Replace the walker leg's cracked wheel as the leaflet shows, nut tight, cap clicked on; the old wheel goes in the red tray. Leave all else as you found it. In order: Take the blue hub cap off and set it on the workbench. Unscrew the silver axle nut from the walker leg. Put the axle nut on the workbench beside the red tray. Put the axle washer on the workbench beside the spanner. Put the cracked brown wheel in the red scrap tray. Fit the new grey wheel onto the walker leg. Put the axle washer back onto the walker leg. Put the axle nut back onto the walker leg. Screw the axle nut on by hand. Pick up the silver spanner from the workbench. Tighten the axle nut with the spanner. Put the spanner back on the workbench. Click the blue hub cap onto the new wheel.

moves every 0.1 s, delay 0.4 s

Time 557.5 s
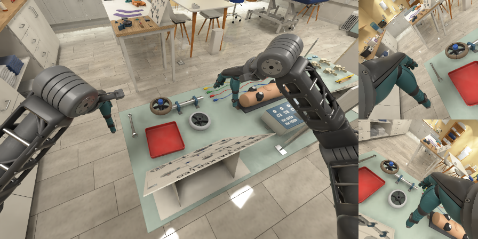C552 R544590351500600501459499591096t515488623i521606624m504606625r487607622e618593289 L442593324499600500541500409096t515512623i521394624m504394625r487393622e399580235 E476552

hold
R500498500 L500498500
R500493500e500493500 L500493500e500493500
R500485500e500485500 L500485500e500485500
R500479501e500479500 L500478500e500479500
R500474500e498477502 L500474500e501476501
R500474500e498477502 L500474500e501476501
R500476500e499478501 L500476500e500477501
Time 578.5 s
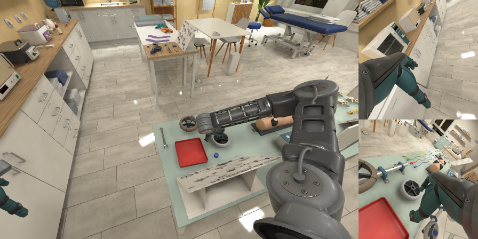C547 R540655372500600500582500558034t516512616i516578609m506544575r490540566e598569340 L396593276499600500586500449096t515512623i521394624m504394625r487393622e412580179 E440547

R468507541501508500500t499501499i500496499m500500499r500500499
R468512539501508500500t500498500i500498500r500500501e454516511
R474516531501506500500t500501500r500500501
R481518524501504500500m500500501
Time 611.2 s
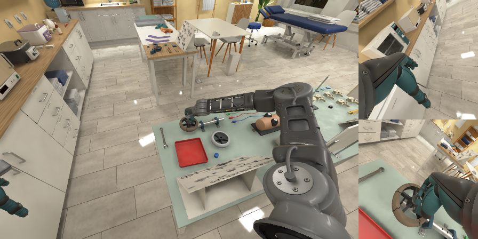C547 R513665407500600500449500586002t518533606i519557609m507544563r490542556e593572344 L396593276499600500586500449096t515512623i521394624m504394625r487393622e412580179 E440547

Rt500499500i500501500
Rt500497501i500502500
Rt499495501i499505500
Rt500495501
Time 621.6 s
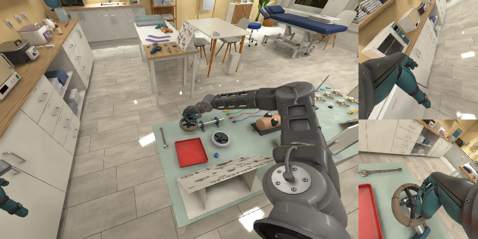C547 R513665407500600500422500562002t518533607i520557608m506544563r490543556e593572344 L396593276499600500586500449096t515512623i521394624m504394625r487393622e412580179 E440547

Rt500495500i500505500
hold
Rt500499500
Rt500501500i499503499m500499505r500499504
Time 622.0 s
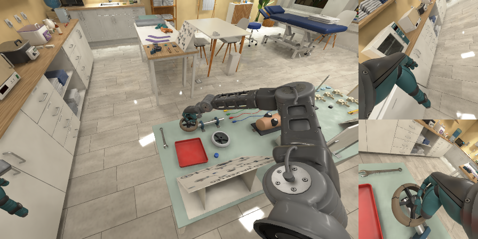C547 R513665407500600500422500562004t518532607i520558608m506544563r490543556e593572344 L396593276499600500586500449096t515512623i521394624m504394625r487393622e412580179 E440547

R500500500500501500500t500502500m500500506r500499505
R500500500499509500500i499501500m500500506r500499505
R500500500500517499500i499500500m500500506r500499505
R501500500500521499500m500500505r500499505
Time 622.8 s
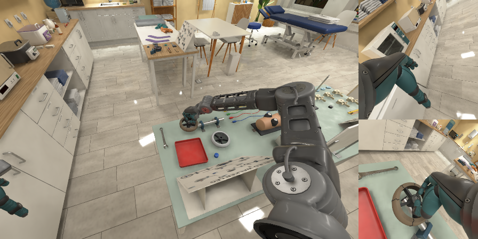C547 R513666407500600499435501576008t518530607i518564608m506543573r490541564e593572344 L396593276499600500586500449096t515512623i521394624m504394625r487393622e412580179 E440547

R500499499501548500500
R499499499501553500500
R500500499501556499500
R500500498500558499500
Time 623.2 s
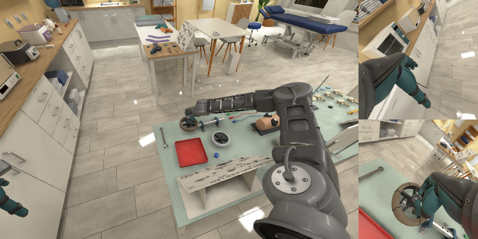C547 R514666407500600499474501597008t518530607i518564608m506543574r490540566e591574345 L396593276499600500586500449096t515512623i521394624m504394625r487393622e412580179 E440547

R499500497500558499500e455526509
R499500498500558499500
R498500499499549499500i501495500
R499501498499528499500
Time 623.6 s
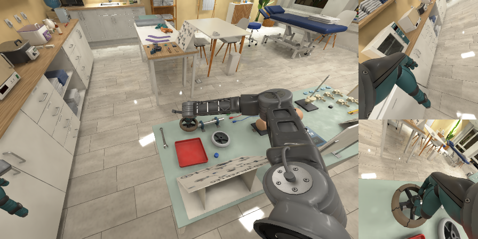C547 R514666407499600500551500586008t518530607i518564608m506543574r490540566e579584348 L396593276499600500586500449096t515512623i521394624m504394625r487393622e412580179 E440547

Ri500495500
Ri500495500
Ri500495500
Ri501495500
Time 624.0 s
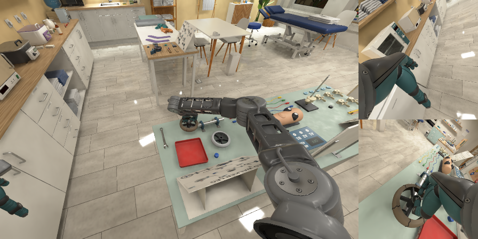C547 R513666406499600500593500537006t518530607i519560608m506543574r490540566e564592350 L396593276499600500586500449096t515512623i521394624m504394625r487393622e413580179 E440547

Rt500502499i500499499
Rt500505498i501497497m500500498r500500499
Rt500508497i501494496m500500497r500500497
Ri501492495m500500497
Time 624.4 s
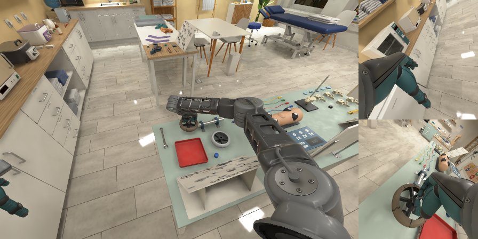C547 R514666406500600500593500536004t518531607i519555609m506543574r490540566e563592350 L396593276499600500586500449096t515512623i521394624m504394625r487393622e412580179 E440547

R500500500500492500500m500500497r500500497
R501501501499470500500m500500497r500500497
R501501501499451500500m500500497
R501501501500444501500i502492495m500500497r500500497
R501501502500442501500
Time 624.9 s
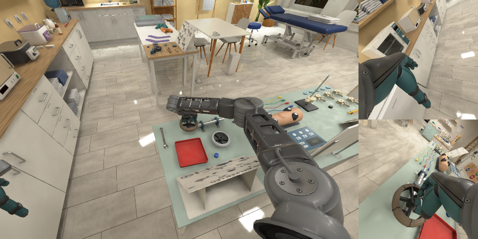C547 R513666406500600500593500537002t518533606i518557608m506544571r490540563e564591350 L396593276499600500586500449096t515512623i521394624m504394625r487393622e412580179 E440547

R501501502500442500500m500500497r500501497
R501501502500444500500
R500501501499448501500m500500497r500501498
R501502501499452501500
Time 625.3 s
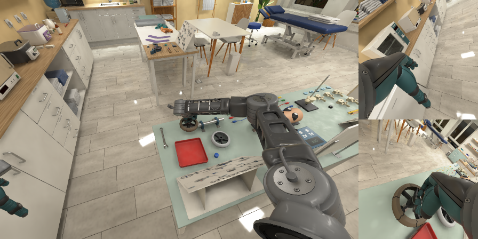C547 R513665406500600500549500587002t518533606i519557608m506544567r490541559e581582348 L396593276499600500586500449096t515512623i521394624m504394625r487393622e412580179 E440547

R501502501500461500500
R501502500500471500500m500501499r500501499
R501502500499476500500
R501502500499478501500
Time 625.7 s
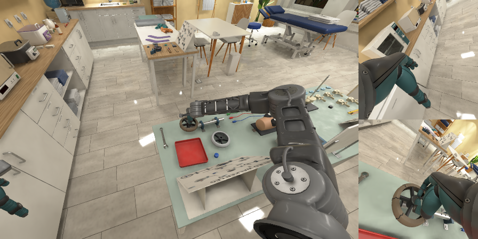C547 R513665407500600499472501596002t518533606i519557608m506544564r490542557e591573344 L396593276499600500586500449096t515512623i521394624m504394625r487393622e412580179 E440547

R501502500500478501500t500505498i501492496
R501502500500483500500t500502498i500496498
R501502500500492500500t500499500i500501500
Rt500497501i500502500
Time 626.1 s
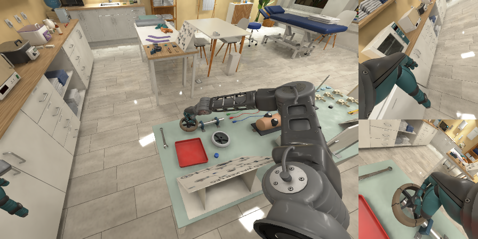C547 R513665407500600499435501576002t518533606i519557608m506545563r490543556e593572344 L396593276499600500586500449096t515512623i521394624m504394625r487393622e412580179 E440547

Rt500495501i500504500
Rt500496500i500504500
Rt500500499
Ri499503500m500499504r500499504
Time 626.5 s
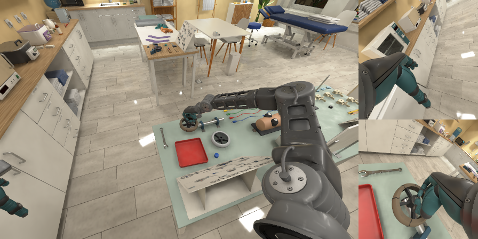C547 R513665407500600500422500562003t519533606i519558608m506545563r490543555e593572344 L396593276499600500586500449096t515512623i521394624m504394625r487393622e412580179 E440547

Rt499501500m500499506r500499505
R500500500500506500500i499501500m500500506r500499505
R501500500500514499500m500500506r500499506
R501500500500520499500m500500505r500499505
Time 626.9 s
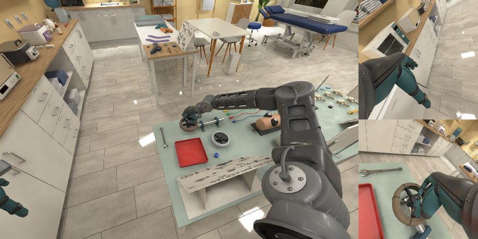C547 R513666407500600500422500563009t519530606i519562608m506545563r490543556e592572344 L396593276499600500586500449096t515512623i521394624m504394625r487393622e412580179 E440547

R500500500501522500500m500500504r500499504
R500499500501523500500
R500499500500527500500
R500499500500537500500
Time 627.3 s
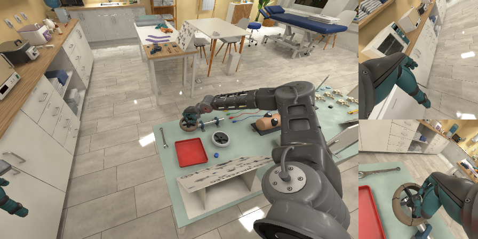C547 R513666407501600499431501572008t518530606i518564608m506544571r490541563e593572344 L396593276499600500586500449096t515512623i521394624m504394625r487393622e412580179 E440547

R500500500501545500500
R499500499501552500500
R499499499501556499500e468526511
R500500498500558499500
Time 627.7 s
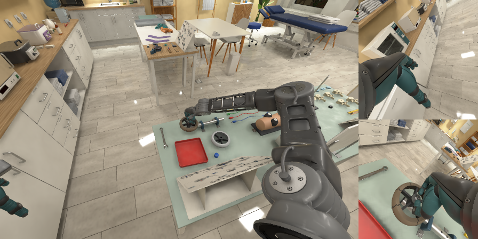C547 R514666407500600499462501592008t518530606i518564608m506544574r490540566e591573344 L396593276499600500586500449096t515512623i521394624m504394625r487393622e412580179 E440547

R499499498500558499500
R500501498500558499500
R499501497499554499500i501495500e456521504
R499501497499534499500
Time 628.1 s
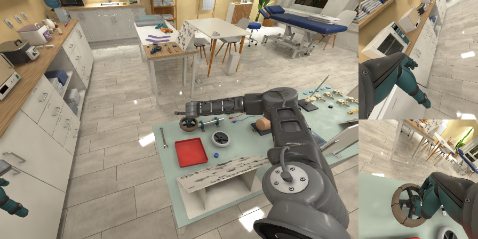C547 R514665407499600500536500593008t518530606i518564608m506544574r490540566e580583348 L396593276499600500586500449096t515512623i521394624m504394625r487393622e412580179 E440547

R499500499499513499500i501494500
Ri500495500
Ri500495500
Rt500501500i500499499
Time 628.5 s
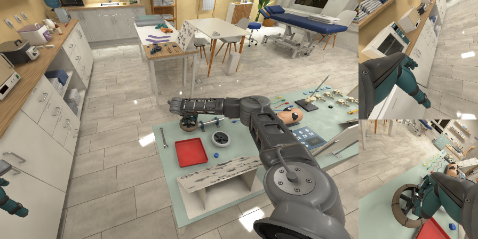C547 R513666406499600500591501541007t518530606i518561608m506544574r490540566e564591350 L396593276499600500586500449096t515512623i521394624m504394625r487393622e412580179 E440547

Rt500503499i501497498m500500499r500500499
Rt500506497i501495496m500500497r500500497
Rt500508497i501493496
Rm500500497r500500497
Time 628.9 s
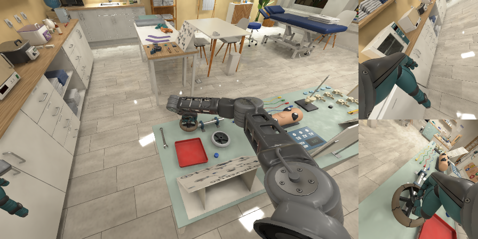C547 R514666406500600500593500536005t518530606i518556609m506544574r490540566e563592350 L396593276499600500586500449096t515512623i521394624m504394625r487393622e412580179 E440547

R500500500500496500500t501507497i502491495m500500497r500500497
R501500501500477500500m500500497
R501500502500456500500m500500497r500500497
R501501502500445500500
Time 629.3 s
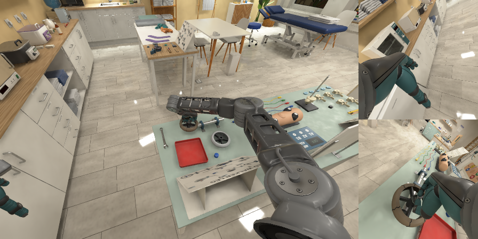C547 R513666406500600500593501537002t517533606i518557608m507544571r490540563e563592350 L396593276499600500586500449096t515512623i521394624m504394625r487393622e412580179 E440547

R501501502500443501500m500500497r500501497
R500501502500442501500
R500501502500443500500m500500497r500501498
R500501502499447500500
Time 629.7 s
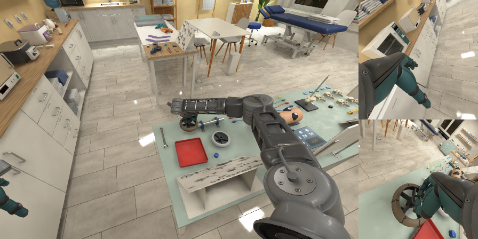C547 R513665406500600500562500578002t517533606i519557608m507544567r490540559e575586349 L396593276499600500586500449096t515512623i521394624m504394625r487393622e412580179 E440547

R500502501499451501500
R500502501499458501500m500501499r500502499
R501502500500468501500
R501502500500475501500
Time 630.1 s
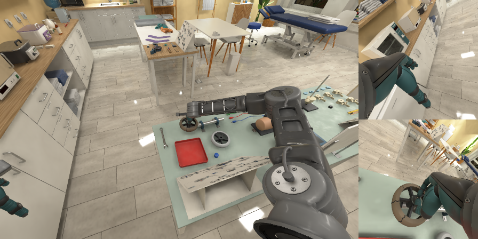C547 R513665407501600500486500599002t518533606i519557608m507544564r490541557e589575345 L396593276499600500586500449096t515512623i521394624m504394625r487393622e412580179 E440547

R501502500499478500500
R501502500499478500500
R501502500500481500500t500504498i500494497
R501502500500489500500t500501500i500499500
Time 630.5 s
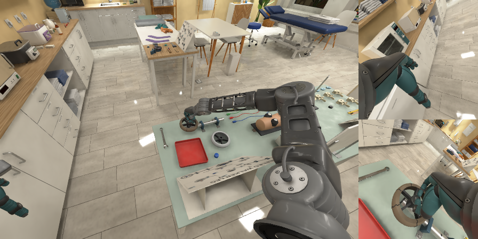C547 R513665407500600500440500580002t518533606i519557608m507545563r490543556e593572343 L396593276499600500586500449096t515512623i521394624m504394625r487393622e412580179 E440547

Rt500498500i500502500
Rt500496501i500504500
Rt500495500i500504500
Rt500498500
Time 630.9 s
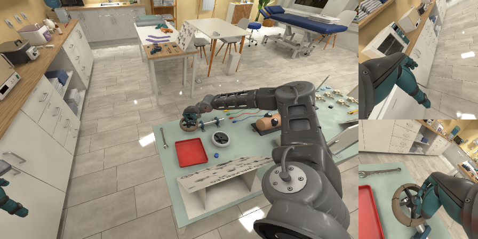C547 R513665407500600500422500562002t518533606i518557608m507545563r490543556e593572344 L396593276499600500586500449096t515512623i521394624m504394625r487393622e412580179 E440547

Ri500503500m500499502r500499502
Rt499501500m500499506r500498506
R500500500500504500500r500497507
R500500499500512500500m500500506r500498506
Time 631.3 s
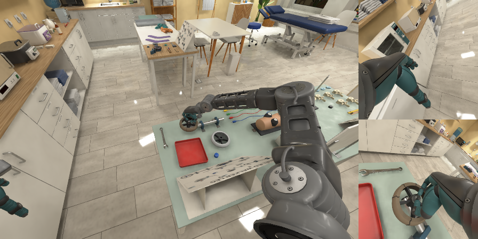C547 R513666407500600500422500562009t518529607i519562609m507545563r490543556e592572344 L396593276499600500586500449096t515512623i521394624m504394625r487393622e412580179 E440547

R500500499500519500500t500501500i499500500m500500506r500499504
R500499500501522500500i499500499r500500503
R500499501501522500500
R500499501500525500500
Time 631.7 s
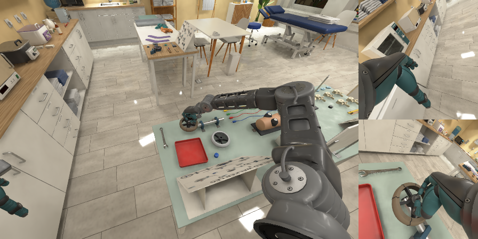C547 R513666407500600499427501568009t517530607i518564608m507544569r490540563e593572344 L396593276499600500586500449096t515512623i521394624m504394625r487393622e412580179 E440547

R500500500500534500500
R500500499501543500500m500500501
R500500499501550499500
R500499499501555499500
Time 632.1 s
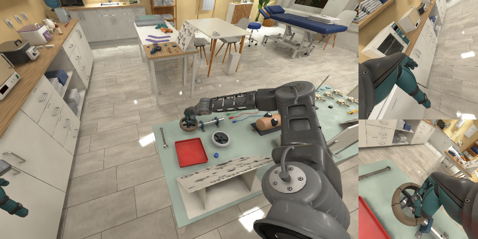C547 R513666407500600499452501588008t518531607i518564608m507544573r490540566e592572344 L396593276499600500586500449096t515512623i521394624m504394625r487393622e412580179 E440547

R500499499500557499500e464526511
R499500498500558499500
R498499498500558499500
R499501497500557499500i500498500
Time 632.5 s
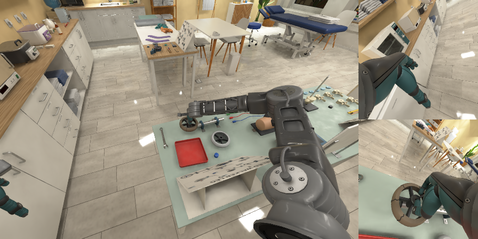C547 R514665407500600500520500598008t517531607i518564608m507544574r490540566e585580347 L396593276499600500586500449096t515512623i521394624m504394625r487393622e412580179 E440547

R500501497499541499500i500495500
R500501498499519499500i501495500
Ri501495500
Ri501495500
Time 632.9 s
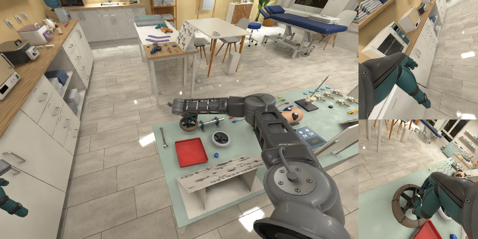C547 R513665406499600501586500551008t517531607i518564608m507544574r490540566e568590350 L396593276499600500586500449096t515512623i521394624m504394625r487393622e412580179 E440547

Ri500495500
Ri500498500
R499500500t500503499i500498499m500500499
Rt501506497i501496497m500500497r500500497
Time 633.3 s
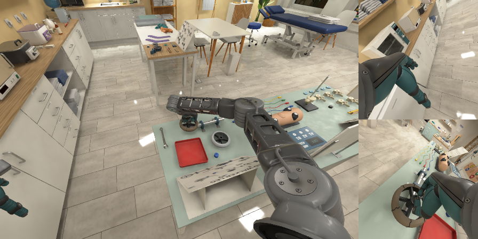C547 R514665406500600500593500536004t517531607i519557608m507544574r490540566e564592350 L396593276499600500586500449096t515512623i521394624m504394625r487393622e412580179 E440547

Rt501508496i502493495
R500500500500499500500m500500497r500500497
R500500501500483500500t500507496i501491495m500500497r500500497
R501501502500461500500m500500497
R501501502500447500500t501507497m500500497r500500497
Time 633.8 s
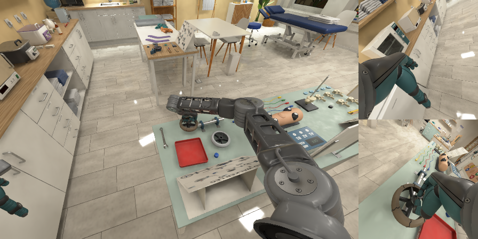C547 R513665406500600500593500536002t518533606i519557608m507544572r490540564e563592350 L396593276499600500586500449096t515512623i521394624m504394625r487393622e412580179 E440547

R501501502500442501500
R501501502499441501500m500500497r500501497
R501501502499442500500
R500501501500445500500m500500497r500501498
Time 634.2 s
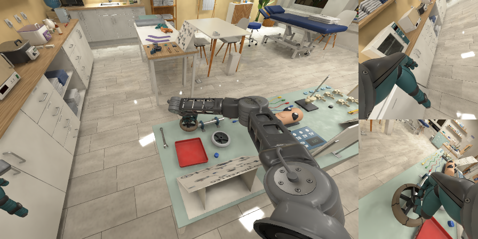C547 R513665406500600500574500567002t517533606i518557608m507544569r490540561e574587349 L396593276499600500586500449096t515512623i521394624m504394625r487393622e412580179 E440547

R500502501500449501500
R501502501499455501500
R501502500499465500500m500501499r500501499
R501502500500474500500
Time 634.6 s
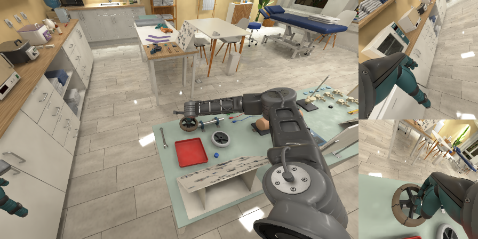C547 R513665407500600500500500600002t518533607i518557608m507544565r490541557e589576345 L396593276499600500586500449096t515512623i521394624m504394625r487393622e412580179 E440547

R501502500500478501500
R501502499499478500500
R501502499499478500500
R501502499500478500500
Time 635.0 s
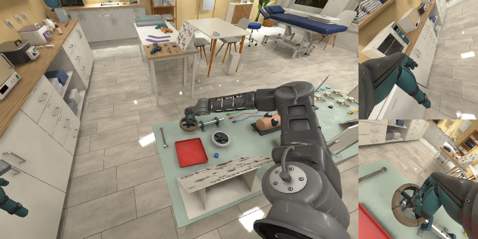C547 R513665407500600500444501583002t518533607i518557608m507544563r490542556e593571344 L396593276499600500586500449096t515512623i521394624m504394625r487393622e412580179 E440547

R501502499500478500500
R501502499499478500500
R501502499499478501500
R501502499500477501500
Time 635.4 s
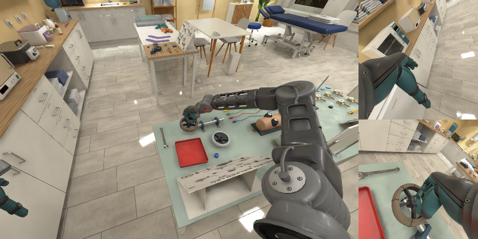C547 R513665407500600500421500562002t518533607i518557608m507545563r490542556e593572344 L396593276499600500586500449096t515512623i521394624m504394625r487393622e412580179 E440547

R501502499500483501500
R501501499500492500500
hold
hold
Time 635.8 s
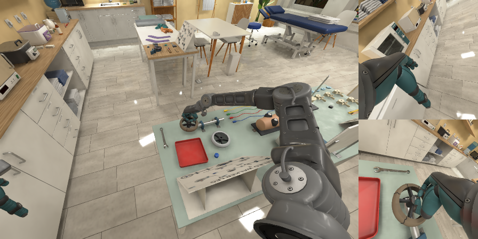C547 R513665407500600500406500535002t518533607i518557608m507545563r490542556e590574345 L396593276499600500586500449096t515512623i521394624m504394625r487393622e413580179 E440547

R501499499
R501496499t500505497i501492496r500501500
R501493500i501493496
R501493500t500504498i501494497
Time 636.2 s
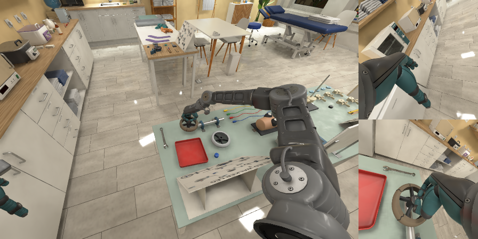C547 R513665407500600500403500524002t518533607i518557608m507545563r490542556e590575345 L396593276499600500586500449096t515512623i521394624m504394625r487393622e413580179 E440547

hold
hold
Rt500503498
hold
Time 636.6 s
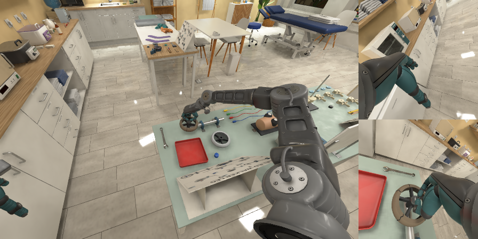C547 R513663407500600500403500524002t517533607i518557608m507545563r490543556e590574345 L396593276499600500586500449096t515512623i521394624m504394625r487393622e412580179 E440547

R500499499
R497494495500502500500r500499501
R494489489500505500500m500500501
R489490479500509500500
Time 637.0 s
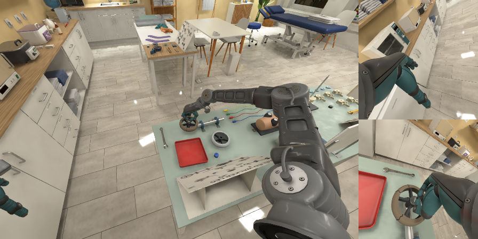C547 R513662407500600500403500524002t517533607i518557608m507545563r490543556e590574345 L396593276499600500586500449096t515512623i521394624m504394625r487393622e412580179 E440547

R485495470500513499500
R482497466500514499500
R482497466500514500500e507495497
R482498468500514501500
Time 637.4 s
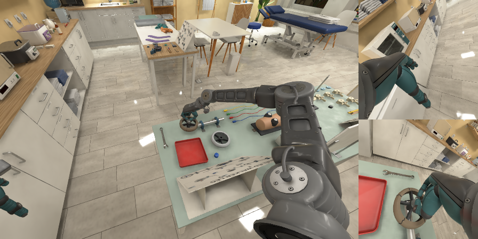C547 R511659403500600500405500531002t517533607i518557608m507545564r490542557e593571343 L396593276499600500586500449096t515512623i521394624m504394625r487393622e412580179 E440547

R481499467500515501500
R481501464500516500500
R479501463500516500500
R479506462500517500500
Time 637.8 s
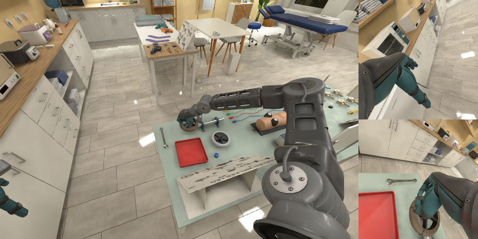C547 R503658388500600500413500549002t517533607i518557608m507545564r490542557e596568342 L396593276499600500586500449096t515512623i521394624m504394625r487393622e412580179 E440547

R479512462500518500500
R480522464500516500500
R482530468501514500500
R484537471501512500500
